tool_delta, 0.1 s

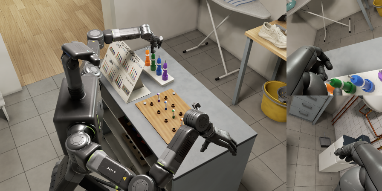R 271 1009 763, 0 100 0, 100 0 4, 96, tips 15 -12 123, 21 106 124, 4 106 125, -13 107 122, -28 104 102. L 56 1173 1701, 0 100 1, -56 1 -83, 24, tips 17 -20 107, 17 -74 108, 7 -43 74, -10 -40 65, -21 -39 59. Base. Camera 1398, -2 68 73, 100 3 0

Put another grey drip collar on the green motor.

R500500500500500500500 L547523507499501483500t500500500i500501500m500500500r500500500l500500500 B500500500
